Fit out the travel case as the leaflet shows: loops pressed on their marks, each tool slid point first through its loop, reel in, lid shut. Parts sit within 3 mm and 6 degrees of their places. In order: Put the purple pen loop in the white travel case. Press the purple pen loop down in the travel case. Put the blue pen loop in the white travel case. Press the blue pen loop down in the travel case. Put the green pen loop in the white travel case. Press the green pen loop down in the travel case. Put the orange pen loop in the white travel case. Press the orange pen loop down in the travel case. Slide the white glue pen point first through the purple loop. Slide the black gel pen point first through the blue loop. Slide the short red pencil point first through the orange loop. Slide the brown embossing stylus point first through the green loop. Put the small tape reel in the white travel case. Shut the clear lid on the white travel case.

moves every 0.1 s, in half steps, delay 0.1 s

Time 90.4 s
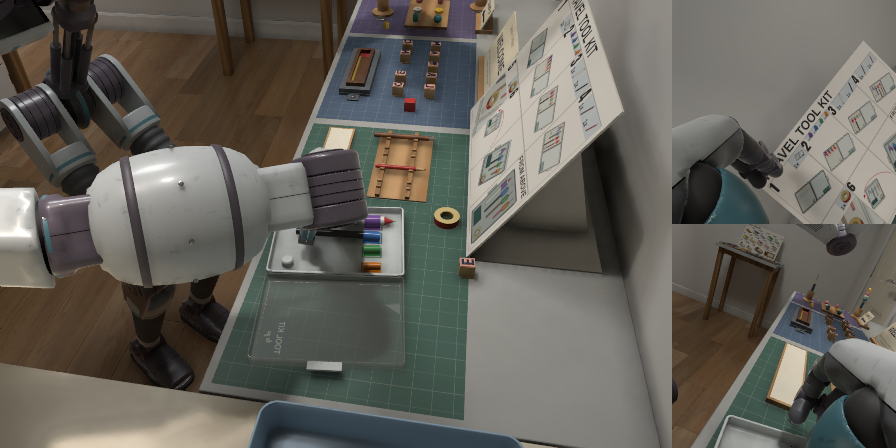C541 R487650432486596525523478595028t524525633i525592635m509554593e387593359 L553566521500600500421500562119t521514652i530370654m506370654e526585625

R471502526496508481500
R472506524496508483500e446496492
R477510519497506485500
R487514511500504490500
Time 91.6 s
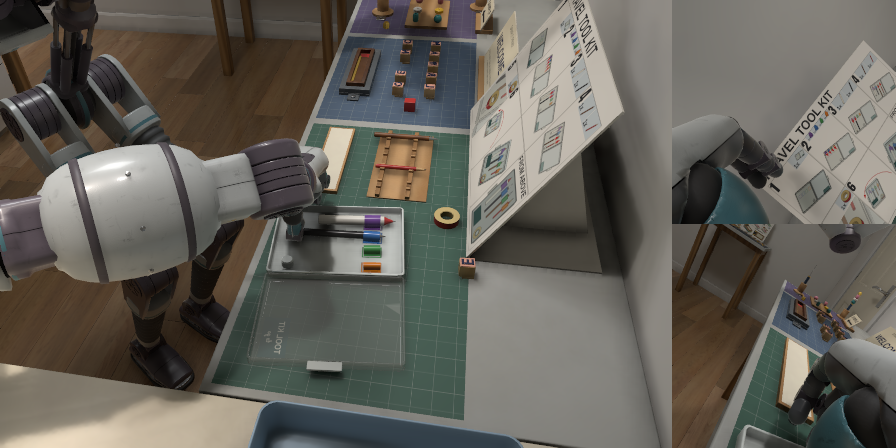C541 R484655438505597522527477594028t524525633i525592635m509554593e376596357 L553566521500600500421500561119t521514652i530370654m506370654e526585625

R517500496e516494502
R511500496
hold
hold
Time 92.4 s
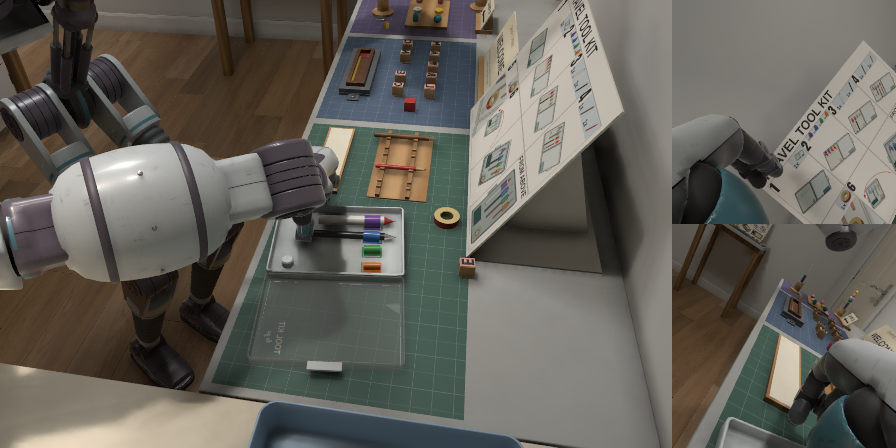C541 R487653437506597522527477594026t524526633i525590635m509554593e378595358 L553566521500600500421500562119t521514652i530370654m506370654e526585625

R518456512497498503500t500511500i501490500
R542468532494498509500t500509500i501489500e570476508
R564486554491500512500t500506500i501495500e605474518
R577496565489498514500t500504500i501496500e623476528
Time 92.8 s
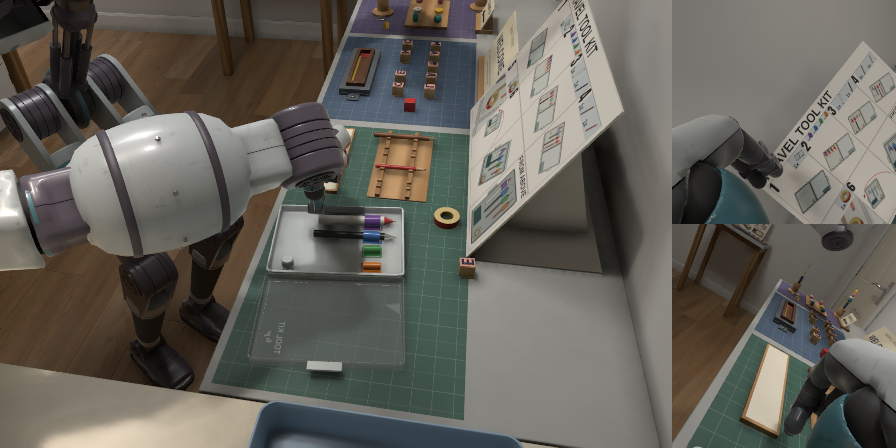C541 R493646442501598519527482595008t524537634i526578635m509554593e386591358 L553566521500600500421500561119t521514652i530370654m506370654e526585625

R579498566489498514500t500493500e626478540
R577496567489500514500t500496499i500495499m500500497e623480547
R575496567489500514500t500499500i500499500m499500500e617476552
R572500562489498512500t500504500m500500501e608478556
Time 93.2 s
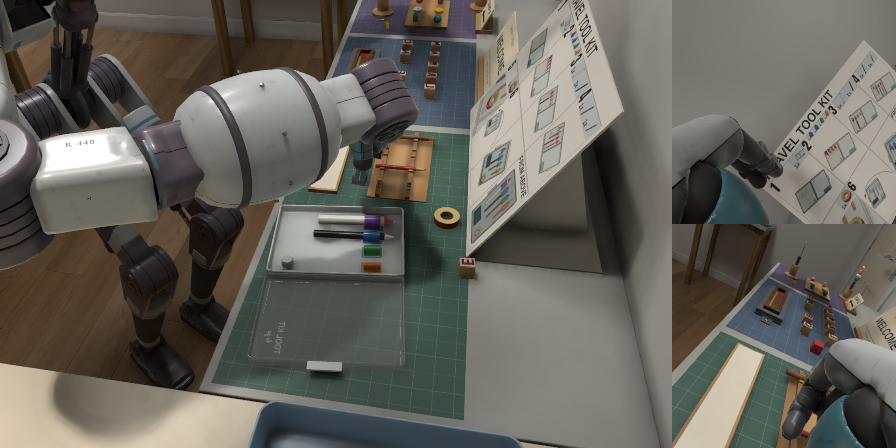C541 R510645456490599511527492596009t524535633i527574635m509554592e413586366 L553566521500600500421500561119t521514652i530370654m506370654e526585625

R567504555489498510500t500504500e590482554
R543522537t500501499i500499500e557498538
R518534519498500501500t500502499i500497499m500500498
R503526503t500502500i499500500m499500500
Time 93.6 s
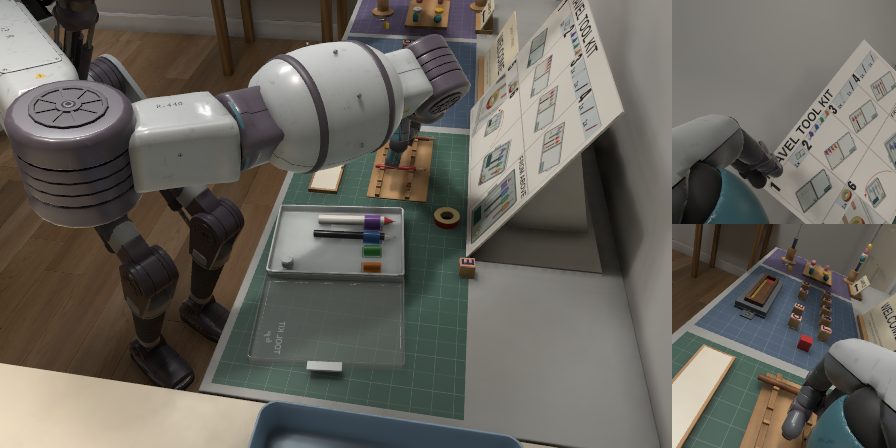C541 R521648466482598505526500596005t524539633i527575635m509554593e432583377 L554567522500600500421500561119t521514652i530370654m506370654e526585625

Rt500502500i500499500m500500499
Ri500502501m500500501
Rt500501500
R500502502
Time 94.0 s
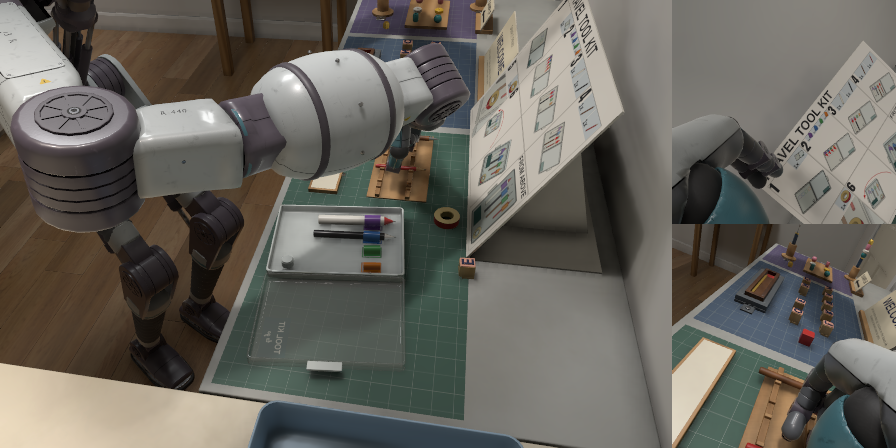C541 R521650466483598505527500596003t524541633i527574635m509554593e433585378 L553566521500600500421500562119t521514652i530370654m506370654e526585625

R500512502
R497522503
R497526503
R500522502
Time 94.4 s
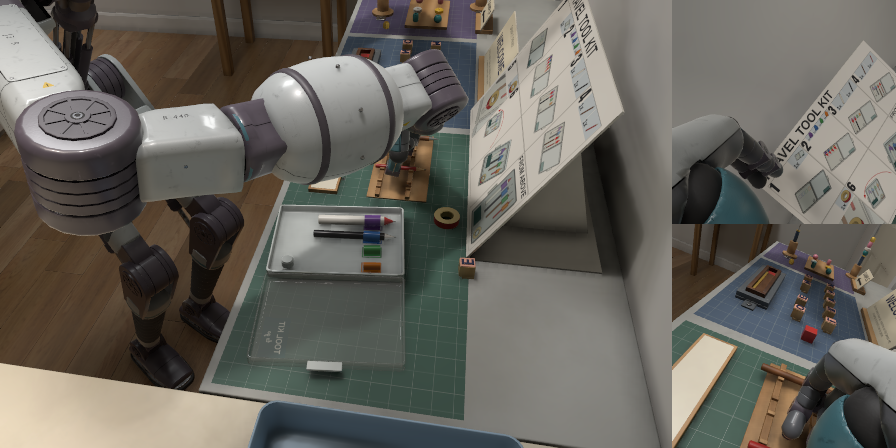C541 R521654467483598505527500596003t524541633i527575636m509554593e433587378 L553566521500600500421500561119t521514652i530370654m506370654e526585625

R500514500
hold
hold
hold
Rt500503500i500496500
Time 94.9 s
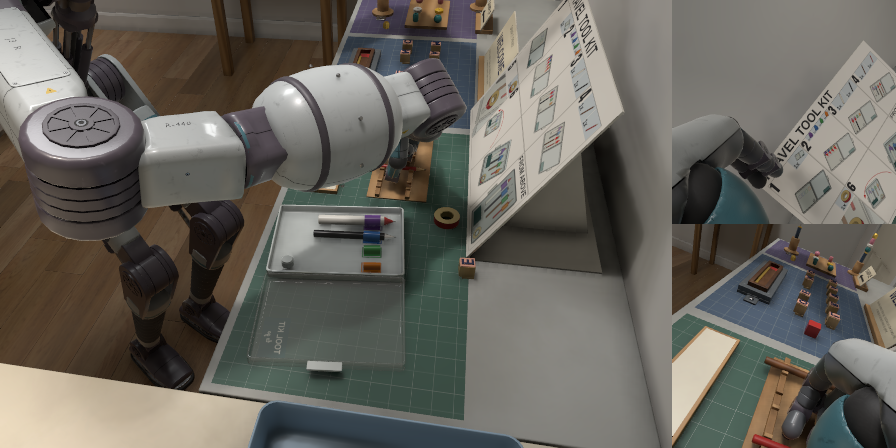C541 R521656467483598505527500596003t524541633i527575636m509554593e433589379 L553566521500600500421500561119t521514652i530370654m506370654e526585625

Rt499505500i500495500
Rt500504500i501495500
Rt500504500i501495500
Rt500498500i500495500
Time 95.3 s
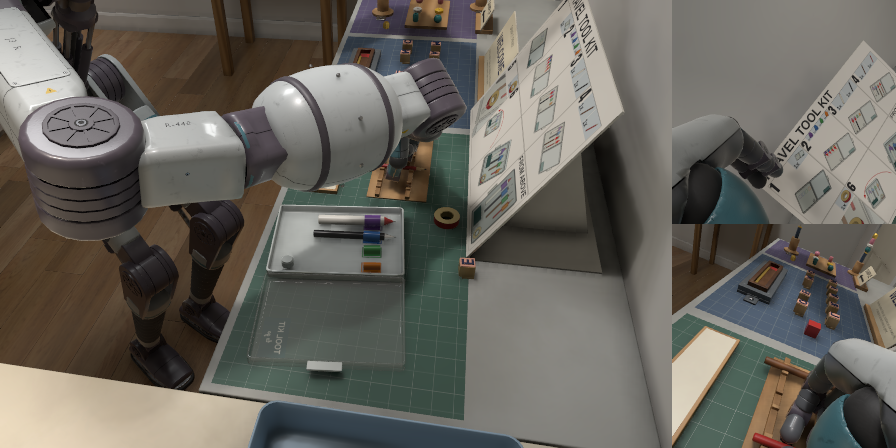C541 R521656467483598505527500596000t524545633i527570636m509554593e433589379 L553566521500600500421500561119t521514652i530370654m506370654e526585625

Rt500499500i500499499
Rt500502499i500499498m500500497
Rt501504498m500499496
Ri501497499
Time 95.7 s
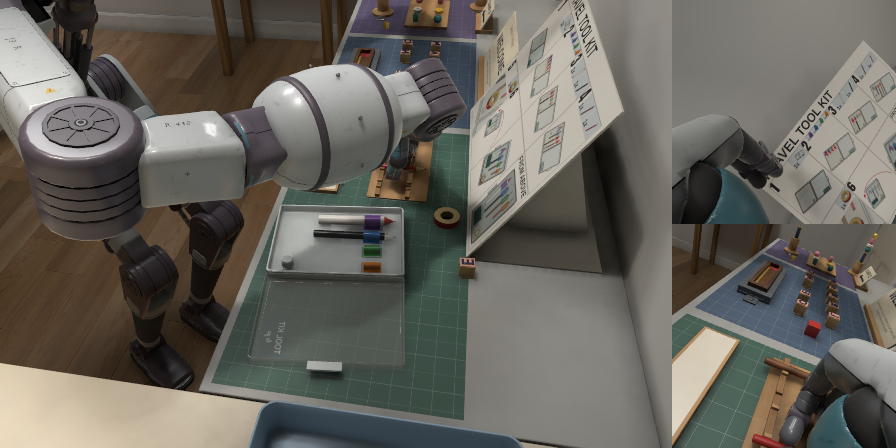C541 R521656467483598505527500596000t524545633i528568635m509554591e433589379 L553566521500600500421500561119t521514652i530370654m506370654e526585625

Rt500502499m500500496
Rm500500496
R500488500t500502500m500500496
R500468500498500501500m500500496e504476499
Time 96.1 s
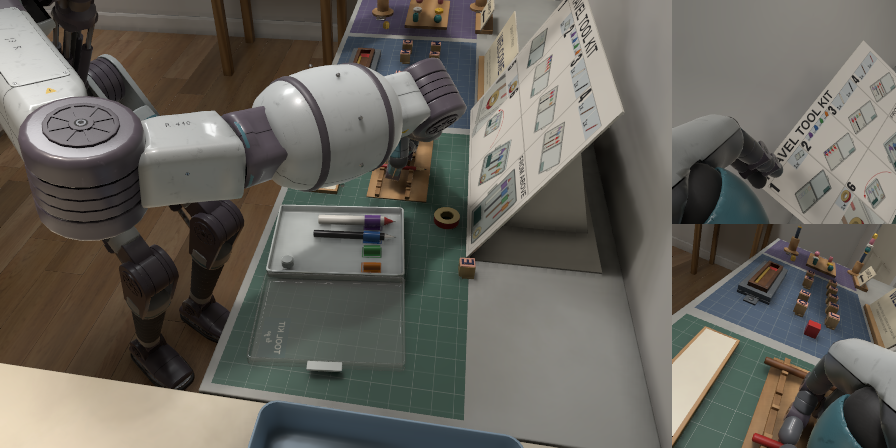C541 R521656467483598505527500596000t524546632i528567635m509554586e433589379 L553566521500600500421500561119t521514652i530370654m506370654e526585625

R493454486498498501500m500500496e497466493
R481456465497496503500t500503499m500501497e483468484
R469470439494496507500e467474474
R457488418492494508500e460480470
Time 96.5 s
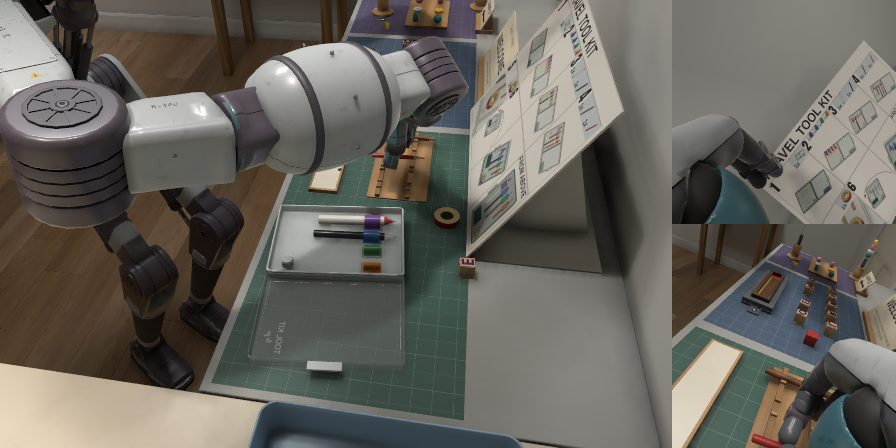C541 R518647462481598502525502597000t524547633i528567635m509555582e432583377 L553566522500600500421500562119t521514652i530370654m506370654e526585625

R451500409491494510500e454484469
R450502406491494512500e455484471
R450500406489492512500e457480474
R452500407489492512500e456482476
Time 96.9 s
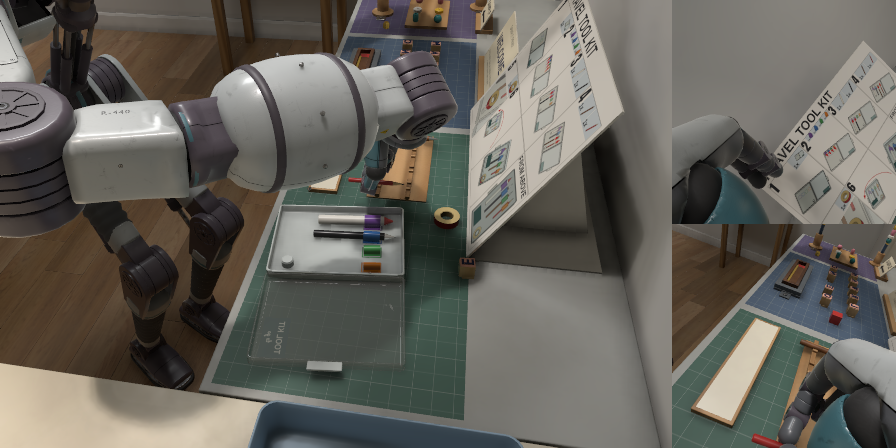C541 R507646442475597495520510597000t524547633i528567635m509555581e422579370 L553566521500600500421500562119t521514652i530370654m506370654e526585625

R452502407489494512500e458484478
R450502406489494512500e461484481
R451504409489492510500e463486483
R454506413491492510500e461490483
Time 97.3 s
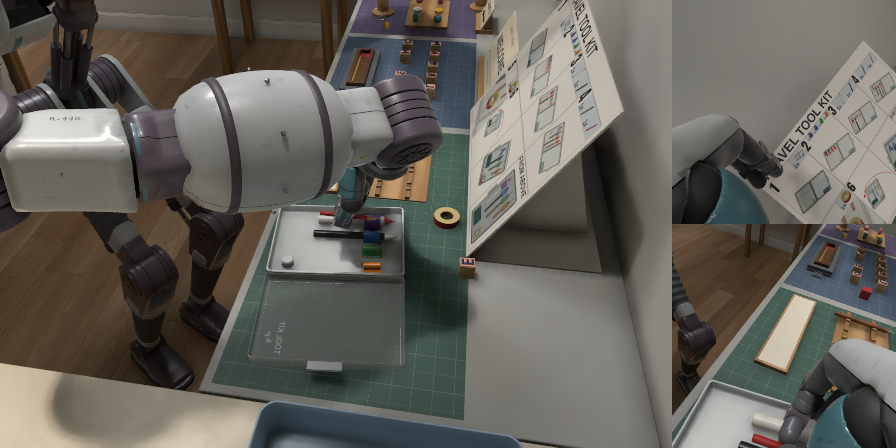C541 R496646421468594487515519597000t524547633i528567635m509555581e412576365 L553566521500600500421500562119t521514652i530370654m506370654e526585625

R464520434492494508500e478498491
R480538463494498507500i500496498m500500499e489512495
R495536487e505512503
R499524498e505512503
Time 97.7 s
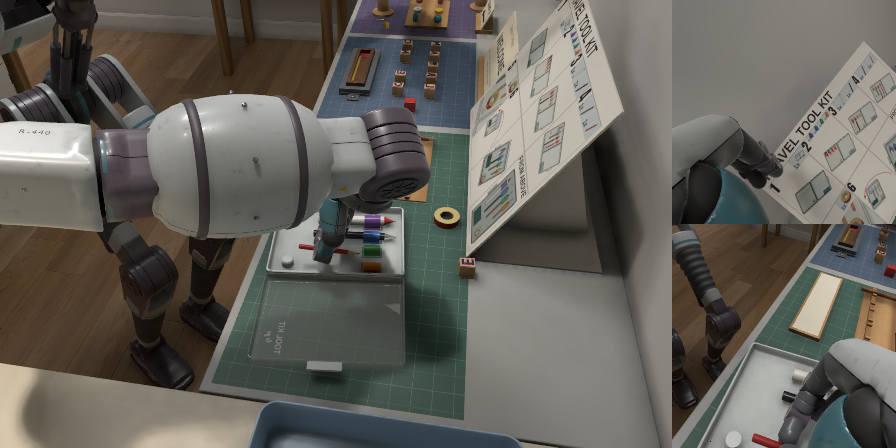C541 R490652409464592482511523597000t524547633i528567635m509555581e406575362 L553566521500600500421500561119t521514652i530370654m506370654e526585625

Re502498500
hold
hold
R502508500
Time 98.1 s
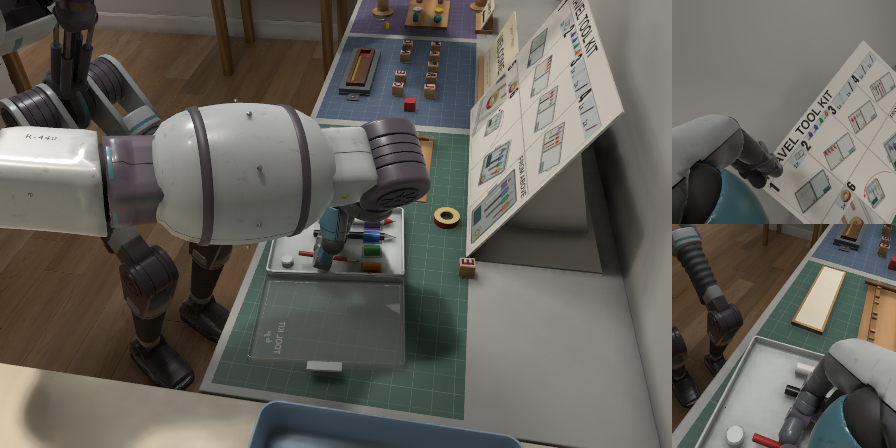C541 R490653409464591482510524597000t524547633i528567635m509555581e407577362 L553566521500600500421500561119t521514652i530370654m506370654e526586625

R504518501500498502500
R508516500
R515508499
R515504499
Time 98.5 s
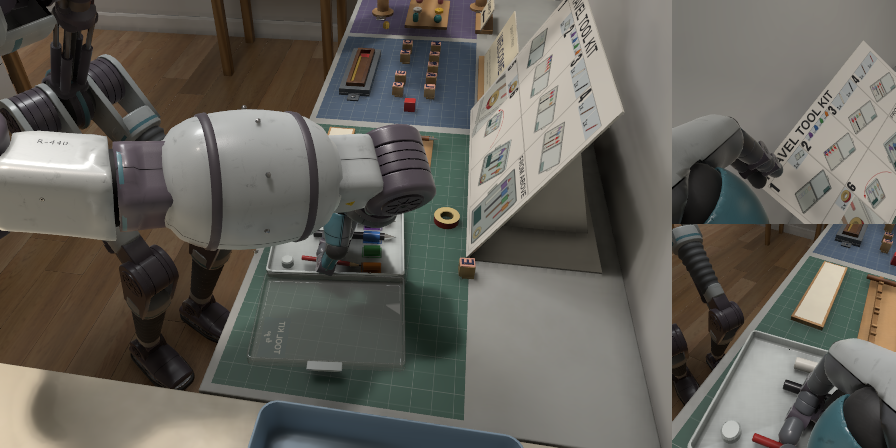C541 R491656409463591481509524597000t524547633i528567635m509555581e408578363 L553566521500600500421500561119t521514652i530370654m506370654e526586625

R513502499
R515500499
R515500499
hold
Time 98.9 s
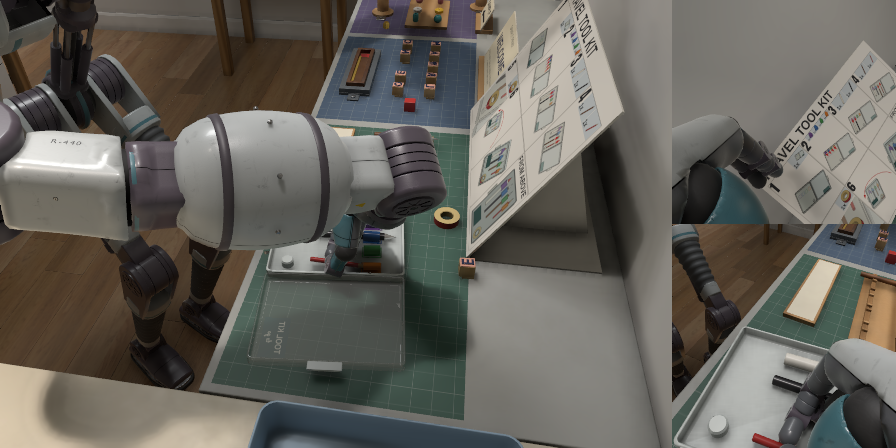C541 R494656409463591481509524597000t524547633i528567635m509555581e411579364 L553566521500600500421500561119t521514652i530370654m506370654e526586625

hold
R500500500
hold
Rt500501500i500497499
Ri500499500
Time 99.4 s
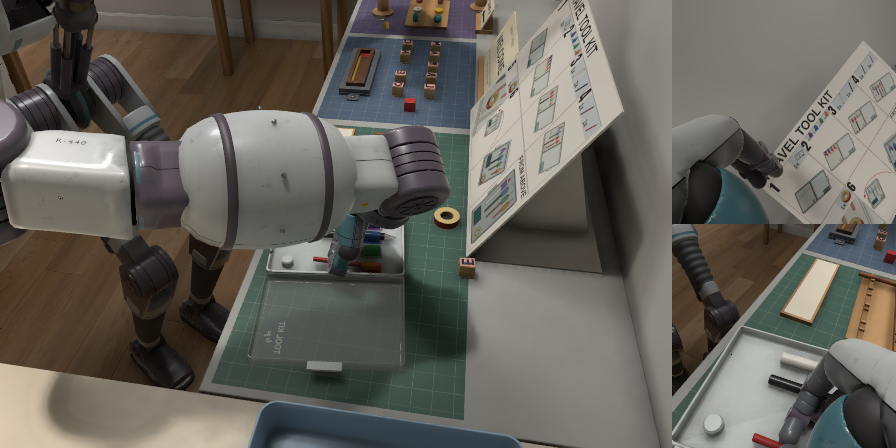C541 R495656409463591481509524597000t524547633i528567635m509555581e412579365 L553566521500600500421500562119t521514652i530370654m506370654e526586625

R502500499t500499500i500501500
hold
R504498501t500499500i500501500
R502494500t500498500i500502500
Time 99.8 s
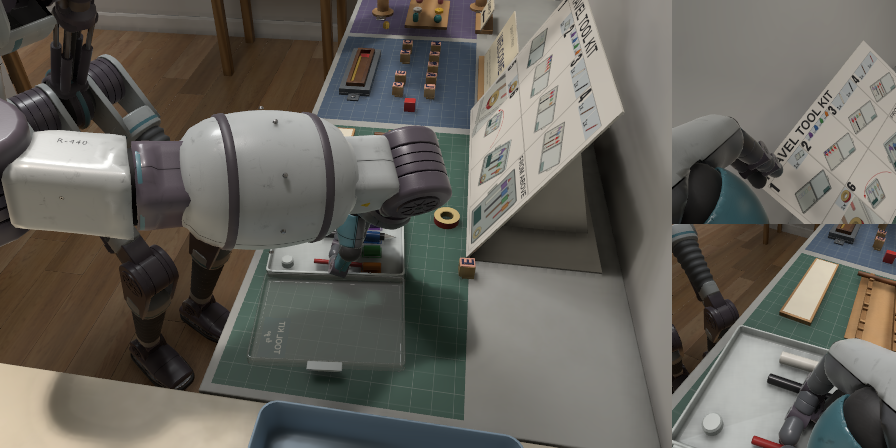C541 R495656409464591481509524597000t524546633i528568635m509555581e412579365 L553566521500600500421500561119t521514652i530370654m506370654e526586625

R500492500t500496500i499505500m500500503
R500490500t500493500i499508500m500499507
R500488500t500491500i498510500m500499509
R498486500t500489502i499511500m500500507
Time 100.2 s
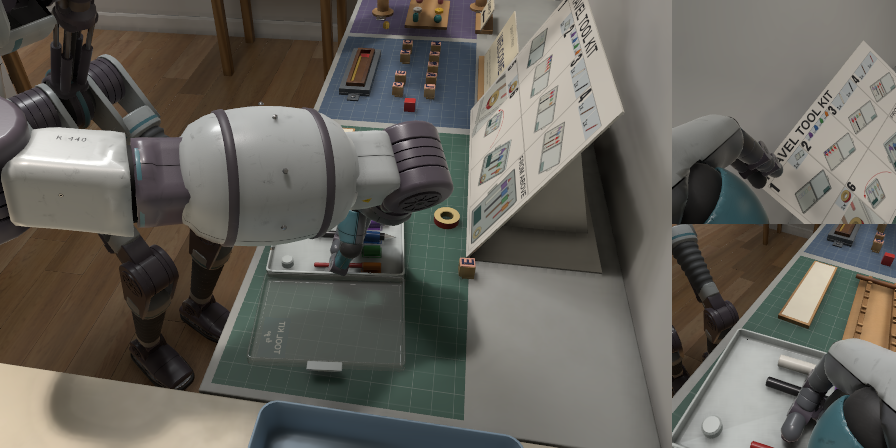C541 R496654409464591481509524597003t524540633i527574635m509554586e412578365 L553566521500600500421500561119t521514652i530370654m506370654e526586625

R498486500t500489502i498511500m500501505
R498486500t501489501i499511500e498488500
R498490501t500492499i499508500m500500502e500488500
R498494501t500496499
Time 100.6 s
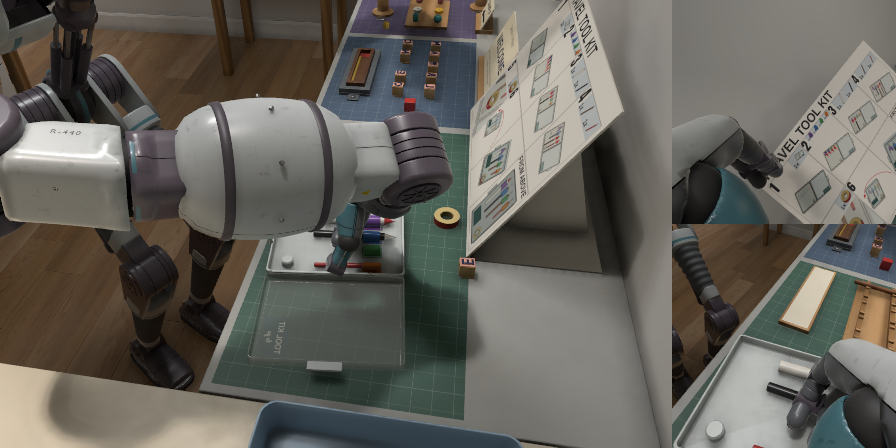C541 R495651409464591481510524597025t524526634i525589635m509555592e412577365 L553566521500600500421500562119t521514652i530370654m506370654e526585625

Rt500499499
R500500498
hold
R498500500
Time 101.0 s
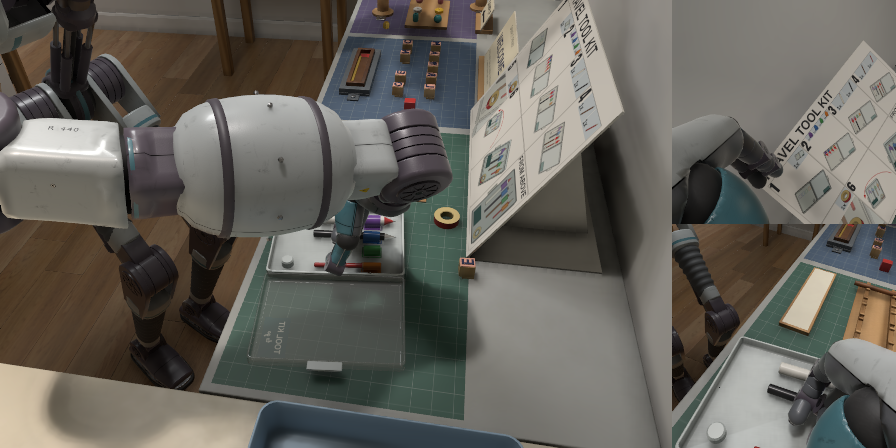C541 R495651409464591481509524597028t524524633i525591636m509554593e411576365 L553566521500600500421500561119t521514652i530370654m506370654e525585625

R489500493500500492500
R479502485500502484500
R472502477501502478500
R470500477501500478500
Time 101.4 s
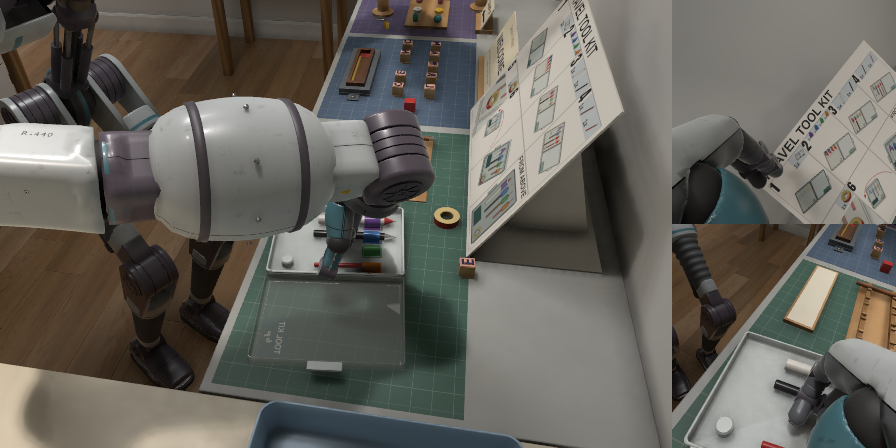C541 R492651407471594481512523597028t524524633i524591636m509554593e406576362 L553566521500600500421500562119t521514652i530370654m506370654e525585625

R470500477501500478500
R472502477502500476500e425496479
R472504477501500478500e424500482
R472504477501500480500e429504486
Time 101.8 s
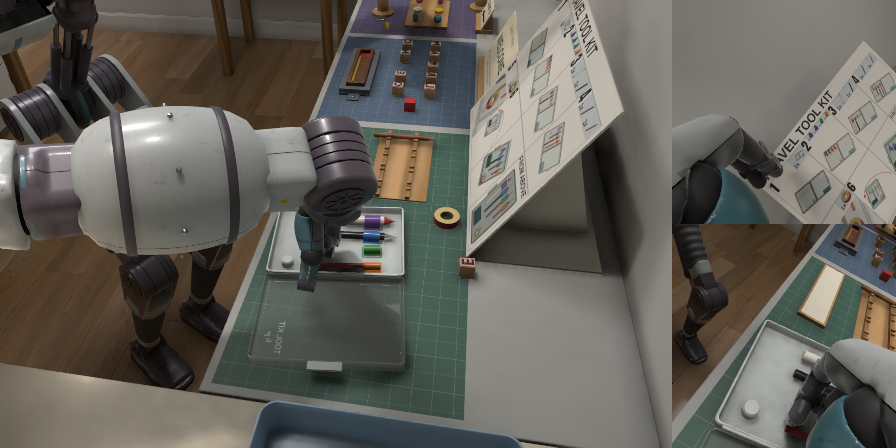C541 R487652402488597481516520597028t524524633i524591636m509554593e390576357 L553566521500600500421500562119t521514652i530370654m506370654e526585625

R481512485501502486500e448510492
R491520494500500492500e476510497
R507514497e498504500
R515510499
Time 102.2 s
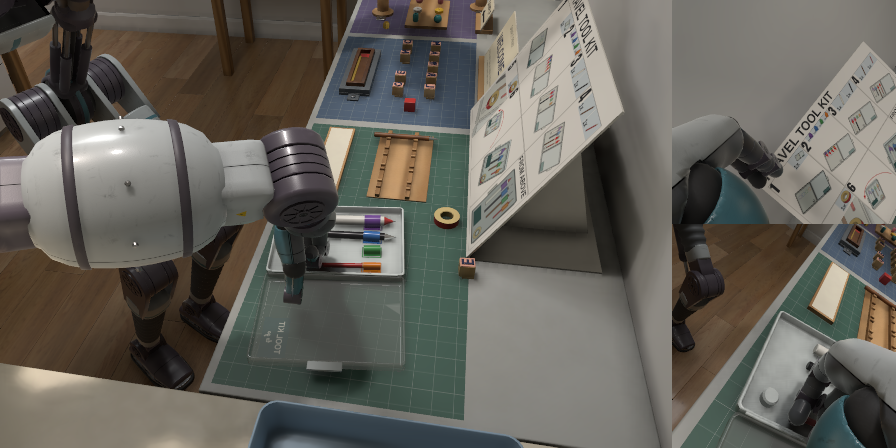C541 R484655399497598481517519597028t524524633i524591635m509554593e380578355 L553566521500600500421500561119t521514652i530370654m506370654e525585625

R521500499
R520500501
R520500501
R521500499
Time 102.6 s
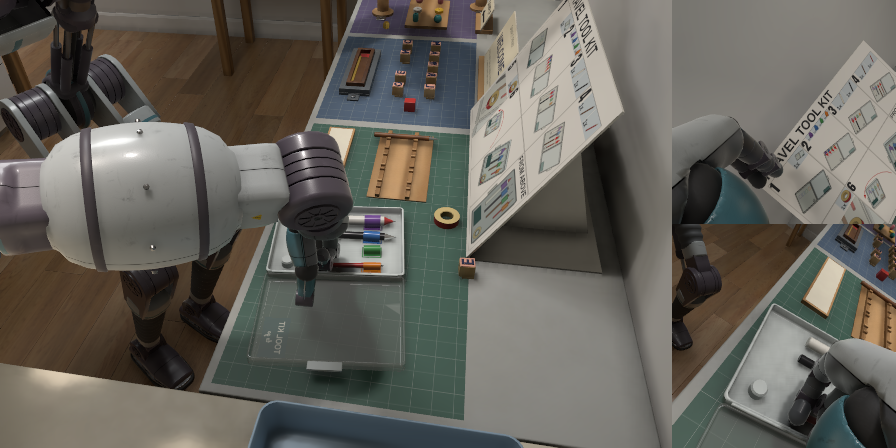C541 R488655399496598481517519597028t524524633i525591635m509554593e383579356 L553566521500600500421500561119t521514652i530370654m506370654e526586625

R521500499
R518500500
R512500501
hold
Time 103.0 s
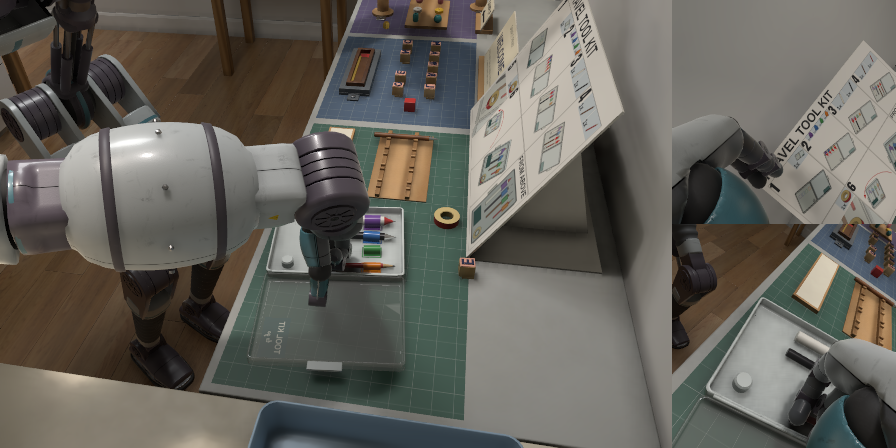C541 R492655399496598481517519597028t524524633i525591635m509554593e387579357 L553566521500600500421500561119t521514652i530370654m506370654e526586625

hold
hold
R498488500t500503500i501496500
R498474501t500506500i501493500
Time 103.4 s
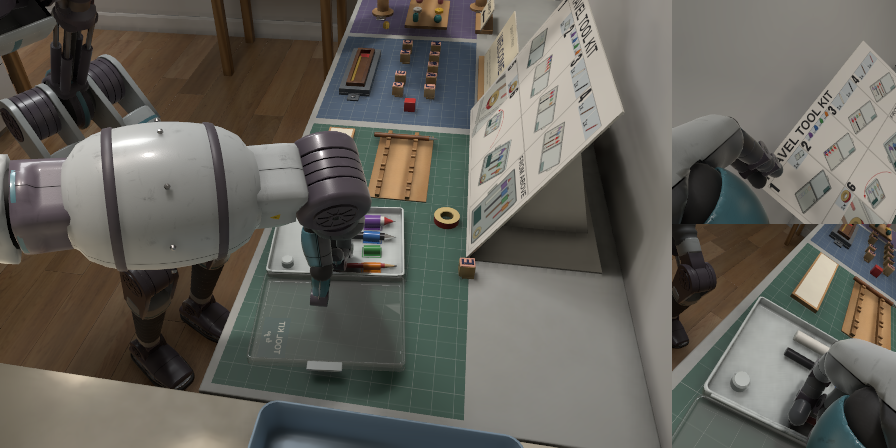C541 R492655399497598481517519597028t524524633i525591635m509554593e388579357 L553566521500600500421500561119t521514652i530370654m506370654e526586625

R504460511502502500500t500509500i501490500
R512456529t500510500i501490500e516480504
R525470559503502503500t500508500i501495500e539486509
R534488584505502503500t500506500i501495500e555494513
